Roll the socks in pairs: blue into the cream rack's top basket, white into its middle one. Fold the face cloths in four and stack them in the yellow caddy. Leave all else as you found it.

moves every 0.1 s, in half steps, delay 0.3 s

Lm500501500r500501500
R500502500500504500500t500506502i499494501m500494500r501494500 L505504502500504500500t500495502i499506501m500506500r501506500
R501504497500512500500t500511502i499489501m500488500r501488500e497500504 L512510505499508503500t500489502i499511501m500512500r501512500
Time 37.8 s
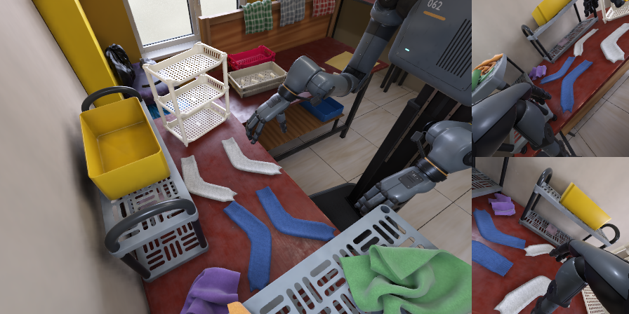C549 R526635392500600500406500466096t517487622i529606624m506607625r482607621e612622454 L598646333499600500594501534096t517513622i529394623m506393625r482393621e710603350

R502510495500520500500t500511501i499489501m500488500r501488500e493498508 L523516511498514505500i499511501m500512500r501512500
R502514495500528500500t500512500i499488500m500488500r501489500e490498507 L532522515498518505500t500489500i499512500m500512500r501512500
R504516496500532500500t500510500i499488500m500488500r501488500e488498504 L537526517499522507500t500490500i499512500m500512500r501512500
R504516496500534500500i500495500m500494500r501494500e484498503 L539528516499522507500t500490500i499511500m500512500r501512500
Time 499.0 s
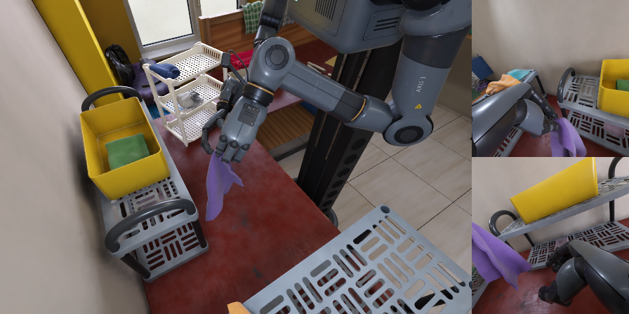C549 R485641381529551419404512473039t517519623i526575625m506574624r485575621e534583500 L492598339464593508523500597000t516464625i524448625m506448625r487453621e597591353

R502500477477512494500 L499498498500488500500
R499498480480510496500 L497498499500490500500
R498500487486508498500 L498498501500492500500
R501500493
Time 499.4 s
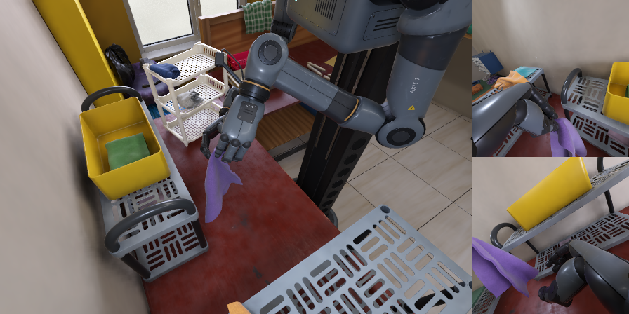C549 R484640376524534409403514480039t517519623i526575625m506574624r485575621e545588491 L491598339463593504512500599000t516464625i524448625m506447625r487453621e593592352

R501500497497502499500
hold
R500500500
hold
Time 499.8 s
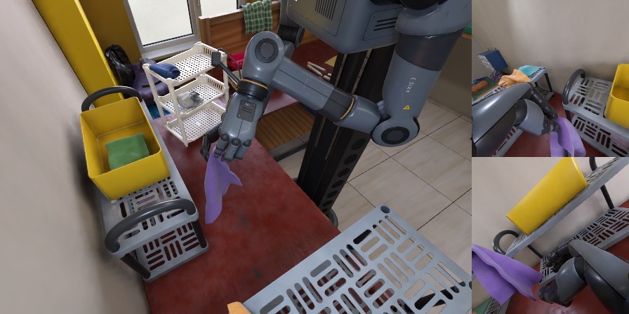C549 R484640373520526405402514483039t517519623i526575625m506574624r485575621e552590484 L491597339463593503508500600000t516464625i524448625m506447625r487453621e591593354

hold
hold
hold
hold
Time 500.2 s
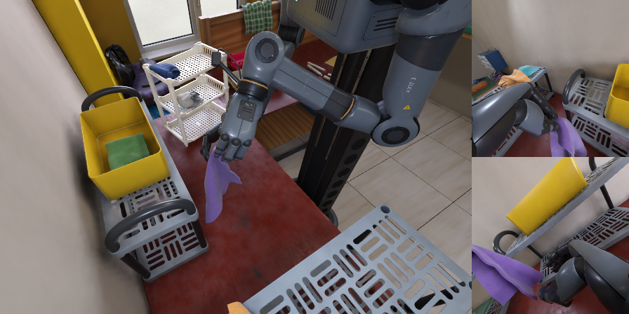C549 R484640373520525405402514483039t517519623i526575625m506574624r485575621e552590483 L491597339463593503508500600000t516464625i524448625m506447625r487453621e591593354

hold
hold
hold
hold
hold
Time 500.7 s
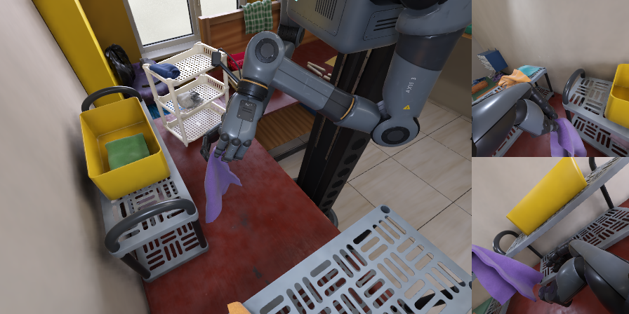C549 R484640373520526405402514483039t517519623i526575625m506574624r485575621e552590483 L491597339463593503508500600000t516464625i524448625m506447625r487453621e591593354

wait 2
R502500499
R506502495500502500500
R514506488500504500500
R523510480500506500500
R527512473500506500500
R527512469500506500500
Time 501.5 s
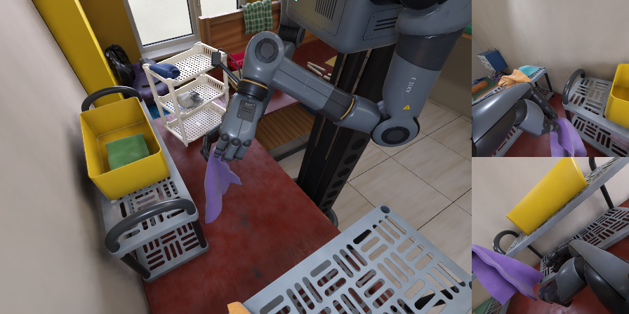C549 R485640372519526405402514484039t517519623i526575625m506574624r485575621e554591481 L491597339463593503508500600000t516464625i524448625m506447625r487453621e591593354

R523512464500506500500
R517512463
R512510461
R505510460
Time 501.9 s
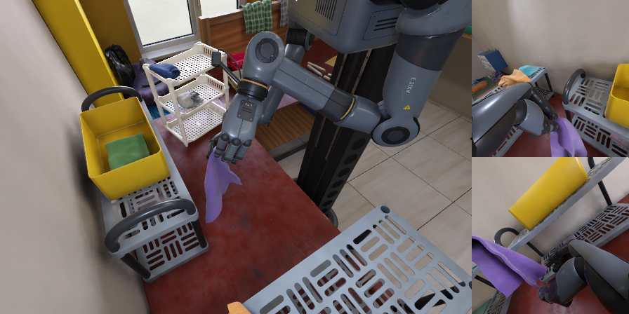C549 R490643366515525404402514489039t517519623i526575625m506574624r485575621e562591472 L491597339463593503508500600000t516464625i524448625m506447625r487453621e591593354

R500508460
R497506468
R497504477
R499502489
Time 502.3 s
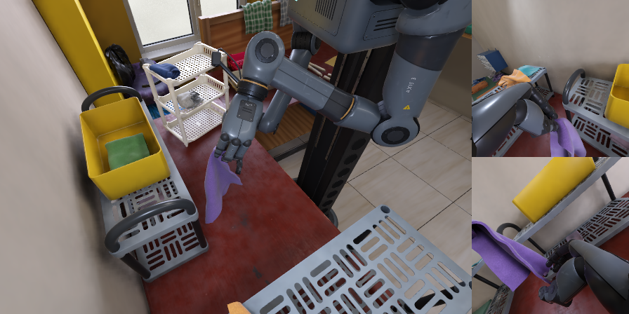C549 R492645359514525404401514490039t517519623i526575625m506574624r485575621e563591465 L491597339463593503508500600000t516464625i524448625m506447625r487453621e591593354

L500500500
hold
R500500500
hold
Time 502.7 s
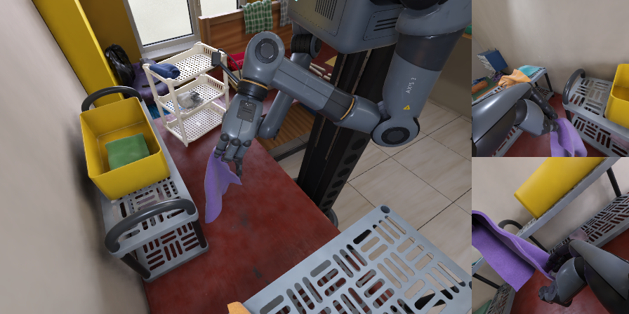C549 R492646353514525404401514490039t517519623i526575625m506574624r485575621e562591460 L491597338463593503508500600000t516464625i524448625m506447625r487453621e591593354

hold
Rt500506500i499494500m500495500r500495500
hold
Rt500506500i499494500m500495500r500495500
Rt500504500i499494500m500495500r500495500
Rt500504500i499494500m500495500r500495500
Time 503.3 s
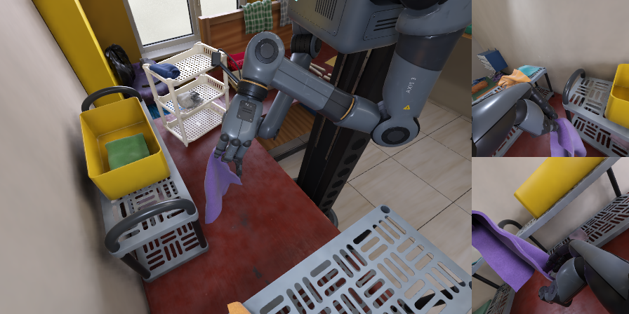C549 R492646353514525404402514490035t517521624i526572625m506572624r485573621e562591460 L491597338463593503508500600000t516464625i524448625m506447625r487453621e591593354

Rt500504500i499493500m500495500r500495500
Rt500504500i499493499m500495500r500495500
Rt500504500i499493499m500495500r500495500
Rt500504500i499494500m500495500r500495500
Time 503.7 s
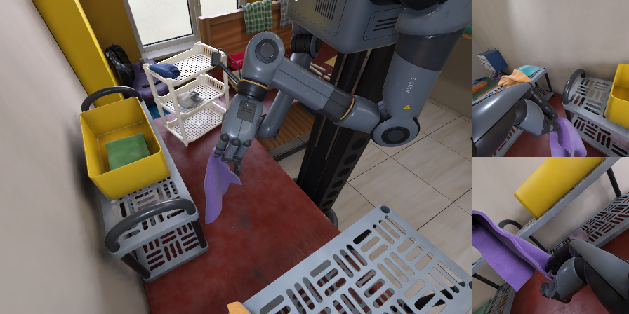C549 R492646353514525404402514490022t517527624i525565625m506566624r486566621e562591460 L491597338463593503508500600000t516464625i524448625m506447625r487453621e591593354

Rt500504500m500495500r500494500
Rt500505500i500495500m500495500r500494500
Rt500505500i499494500m500495500r501494500
Rt500505500i499494500m500495500r501494500
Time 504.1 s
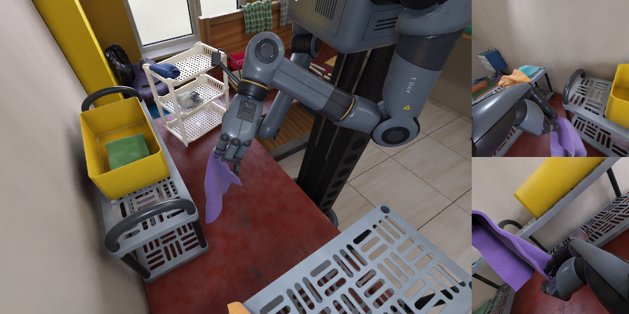C549 R492646353514525404402514490012t517531624i524558625m506561625r486561621e562591460 L491597338463593503508500600000t516464625i524448625m506447625r487453621e591593354

Rt500505500i499494499m500495500r501494500
Rt500506500m500495500r501494500
Rt500504499m500494499
Rt500507498i500494498m500498499
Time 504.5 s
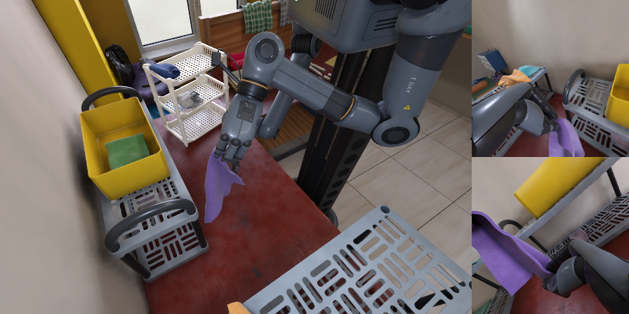C549 R492646353514525404402514490002t517535624i524553626m506554625r487553621e562591460 L491597338463593503508500600000t516464625i524448625m506447625r487453621e591593354

Rt501515495i499490496m500496497
Rt502522493i499487495m500494497
Rt503524492i499485494m500493497
hold
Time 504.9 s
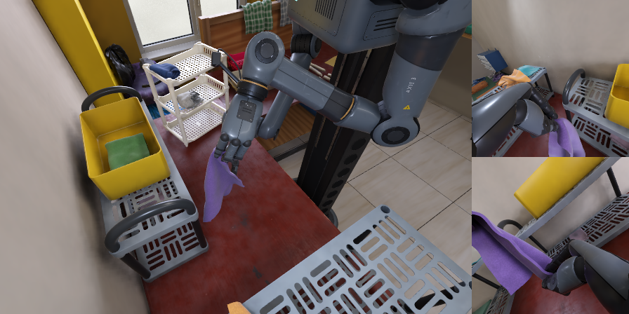C549 R492646353514525404402514490001t516534625i524552625m506552626r487548621e562591460 L491597338463593503508500600000t516464625i524448625m506447625r487453621e591593354

Rm500493496
hold
hold
hold
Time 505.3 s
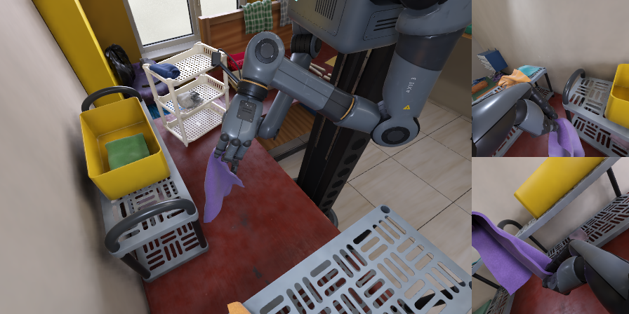C549 R492646353514525404402514490000t516536625i524553626m506553626r487548621e562591460 L491597338463593503508500600000t516464625i524448625m506447625r487453621e591593354

hold
hold
hold
hold
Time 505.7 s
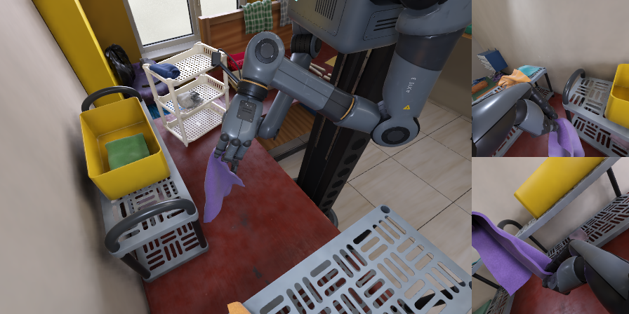C549 R492646353514525404402514490000t516536625i524553626m506553625r487548621e562591460 L491597338463593503508500600000t516464625i524448625m506447625r487453621e591593354

hold
hold
hold
hold
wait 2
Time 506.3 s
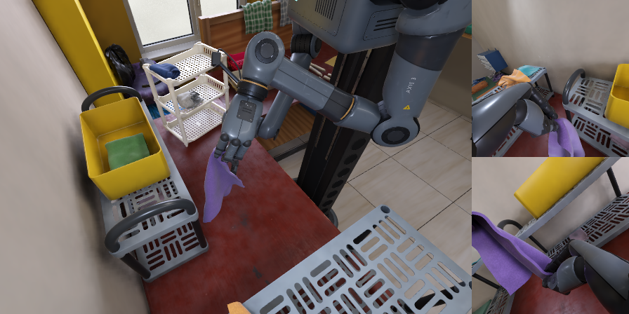C549 R492646353514525404402514490000t516536625i524553626m506553625r487548621e562591460 L491597338463593503508500600000t516464625i524448625m506447625r487453621e591593354

hold
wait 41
R495494509505500502500 L500502500501504502500
R493488517509498505500 L502504499501512502500
R489482528514494506500 L502506499501520502500
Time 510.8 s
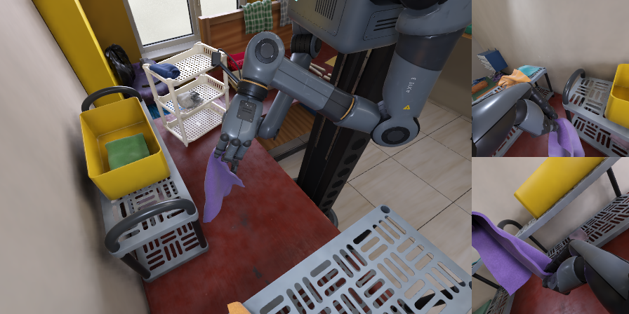C549 R492646353514525404402514490000t516536625i524553626m506553625r487548621e562591460 L491597338463593503508500600000t516464625i524448625m506447625r487453621e591593354

R486478536519492506500 L502508499500524504500
R485474538521492510500 L502512499501526506500e542488468
R485472538521492510500 L502514499501528506500e544484467
R486470536522492509500 L503516496501528506500e544480472
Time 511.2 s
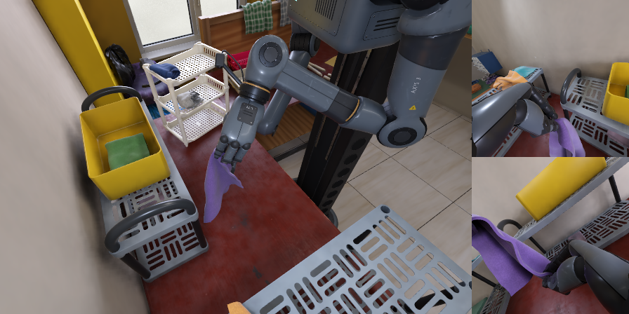C549 R491644357515532406401512489000t516536625i524553626m506553625r487548621e561591465 L491598338463592506516500599000t516464625i524448625m506447625r487453621e595592352

R486468534522492509500 L503518496504526507500e545478473
R486466534523490511500 L504518498504524509500
R487466533523490511500 L502520499504524509500
R486466531523492511500 L501522502504524509500
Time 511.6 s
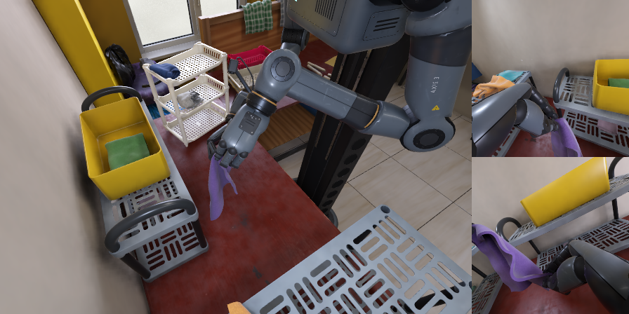C549 R488638365517548414401507484000t516536625i524553626m506553625r487548621e554591480 L491601338461591515536500593000t516464625i524448625m506448625r487453621e604588346

R487464529523492511500 L501524502507522510500
R488462526525490510500 L502524504508522512500
R487464524525490510500 L500528509510522511500
R486464522523490511500 L498530514512520510500
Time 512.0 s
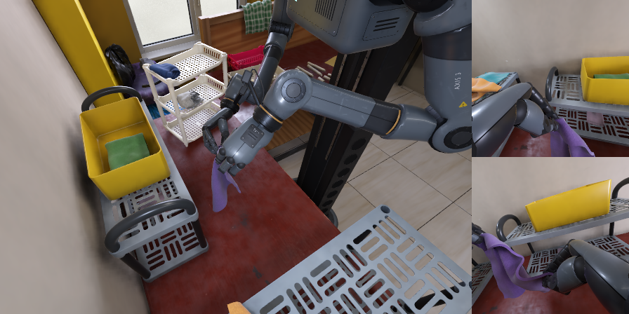C549 R484631374517566426402502479000t517536625i524553626m506553625r487548621e539587494 L492606339459587527554500584000t517464625i524448625m506448625r487453621e614582340

R486462520523490511500 L495530518512518512500
R487460520523490511500 L496532520513518513500
R488460521523490511500 L496534520515518513500
R487458520524492513500 L495536522517516512500
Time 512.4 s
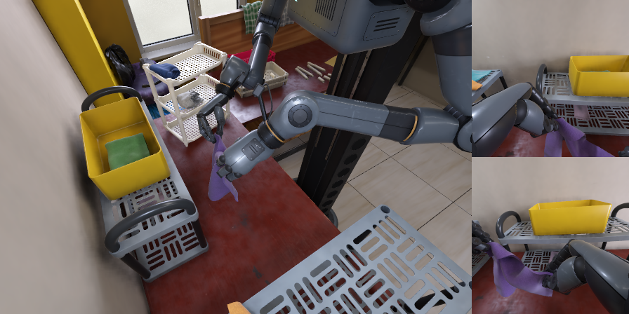C549 R482624379516577439404499473000t517536625i524553626m506553625r487548621e530583499 L492611341458582538565499576000t517464625i524448625m506448625r487453621e618579337

R488456517524492513500 L494538523518516514500
R490456516524494513500 L493538526520514513500
R490456516524494513500e454482494 L494540528521514512500
R492456515524496513500 L492540533521514512500
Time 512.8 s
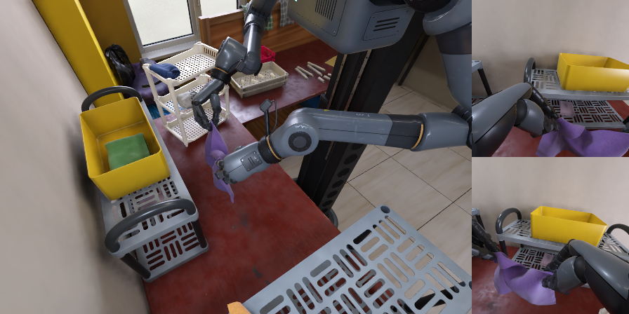C549 R479616384513588454406496466000t517536625i524553626m506553625r487548621e520579502 L490618346456573552575498566000t517464625i524448625m506449625r487453621e620577334

R491454513524496513500 L489542537522512509500
R492454511521496512500 L488544539524510508500
R492456511521498512500 L489544541522508509500
R495464507518498509500 L491536536520506508500
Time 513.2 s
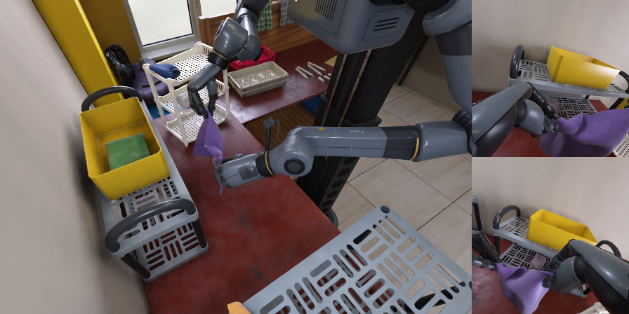C549 R477607388505596471408493461000t517537625i524553626m506553625r487548621e511575501 L489627353457560567582496557000t517464625i524448625m506449624r487453621e617576329

R496474506512498505500 L494524528514504506500
R497486504506500504500 L495512513508502503500
hold
R502500499
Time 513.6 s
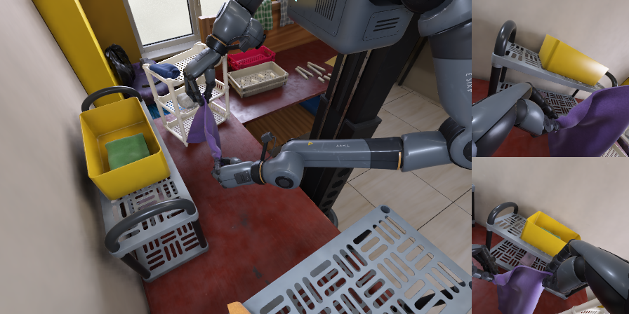C549 R475597391497599487410492458000t517537625i524553626m506553625r487548621e503574496 L486636363458544579586492550000t517464625i524448625m506449624r487453621e608579325

hold
hold
hold
hold
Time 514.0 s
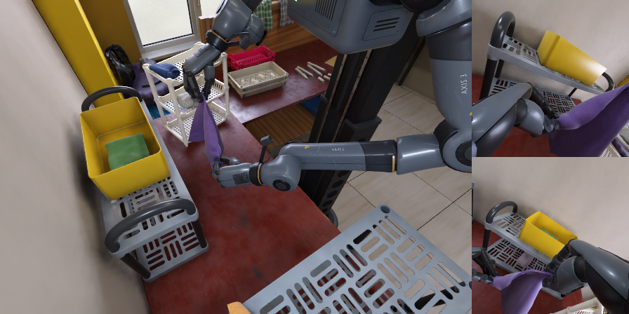C549 R475596391496599489410491458000t517537625i524553626m506553625r487548621e503574495 L486636364458542581586491550000t517464625i524448625m506449624r487453621e607579325

hold
Lt501484494i499507497m500500499r499494501
Lt500501498i501489501m500487501r499487501
Lt500515499i502480500m500479501r498478500
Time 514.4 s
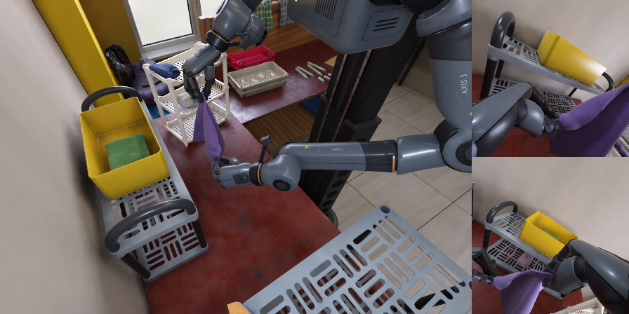C549 R475596391496599489410491458000t517537625i524553626m506553625r487548621e503574495 L486636364458542580586491550000t517464625i524448625m506449624r487453621e607579325

Lt500518499i502478499m500483500r498478500
Lt500517500m500486500
Lt500507500i501493499m500494500
Li500499500
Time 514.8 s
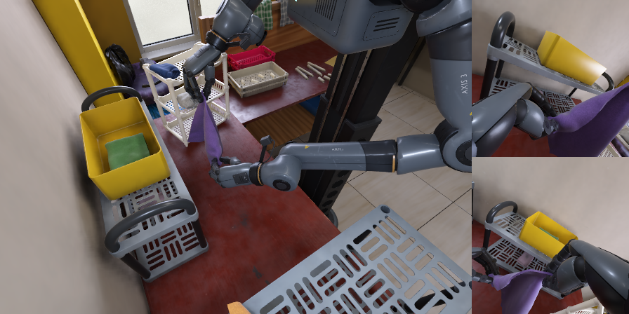C549 R475596391496599489410491458000t517537625i524553626m506553625r487548621e503574495 L486636364458542580586491550011t517466624i525440626m506438625r486441622e607579325

hold
hold
hold
L502500499
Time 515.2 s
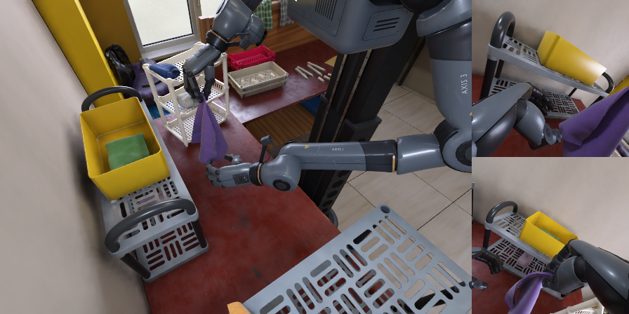C549 R475596391496599489410491458000t517536625i524553626m506553625r487548621e503574495 L486636364458542581586491550040t517482624i526425625m506426625r485426622e607579325

hold
L503500496
L504498494
L505498488
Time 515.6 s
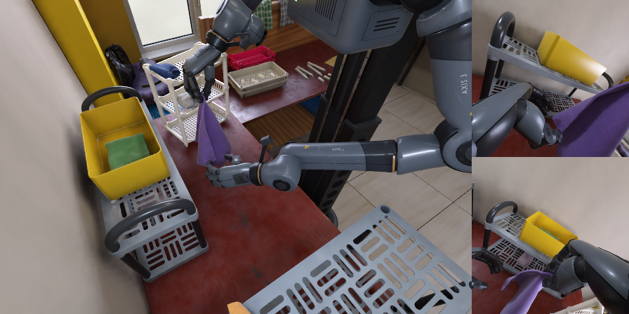C549 R475596391496599489410491458000t517536625i524553626m506553625r487548621e503574495 L486636364458542580586491550039t517481624i526426625m506426625r485426622e607579325

L509496482503500501500
L513496476
L516494470504500503500
L519494466504500503500
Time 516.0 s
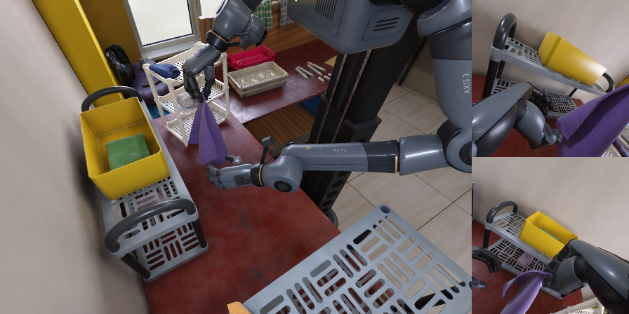C549 R475596391496599489410491458000t517536625i524553626m506553625r487548621e503574495 L487636362458542581586491550039t517481624i526426625m506426625r485426622e608577322

L519494466504500503500
L515496472
L511496481503500501500
L505498491
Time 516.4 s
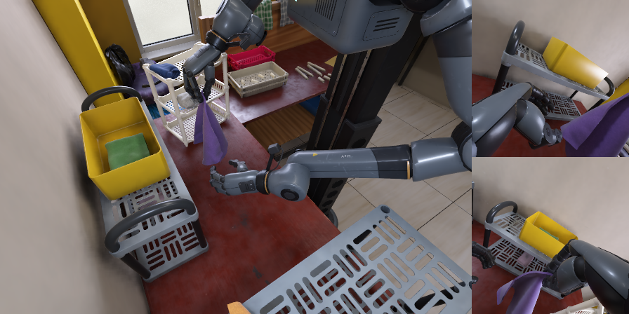C549 R475596391496599489410491458000t517536625i524553626m506553625r487548621e503574495 L490635355457539582587492549039t517481624i526426625m506426625r485426622e609572316

hold
L500500500
hold
hold
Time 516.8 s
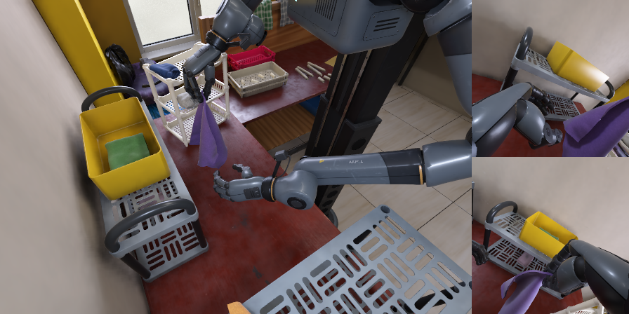C549 R475596391496599489410491458000t517536625i524553626m506553625r487548621e503574495 L492634352457537582587491549039t517481624i526426625m506426625r485426622e610570314

hold
hold
hold
hold
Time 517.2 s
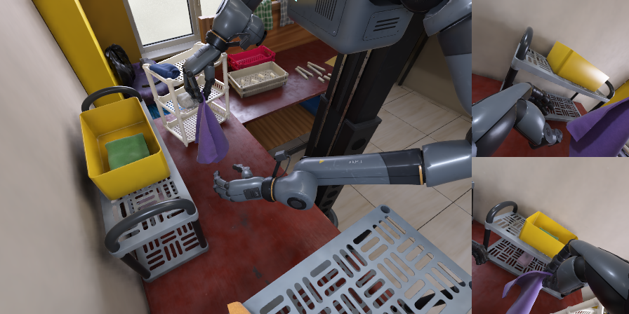C549 R475596391496599489410491458000t517536625i524553626m506553625r487548621e503574495 L492634352457537582587491549039t517481624i526426625m506426625r485426622e610570314

hold
hold
hold
hold
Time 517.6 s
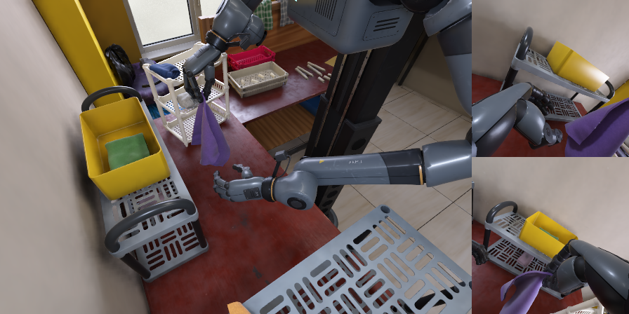C549 R475596391496599489410491458000t517536625i524553626m506553625r487548621e503574495 L492634352457537582587491549039t517481624i526426625m506426625r485426622e610570314

hold
hold
hold
hold
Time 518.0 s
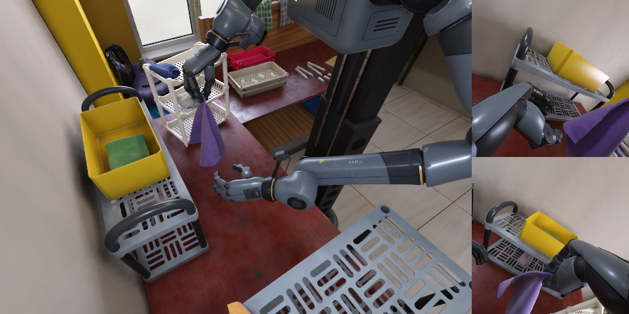C549 R475596391496599489410491458000t517536625i524553626m506553625r487548621e503574495 L492634352457537582587491549039t517481624i526426625m506426625r485426622e610570314

hold
hold
hold
hold
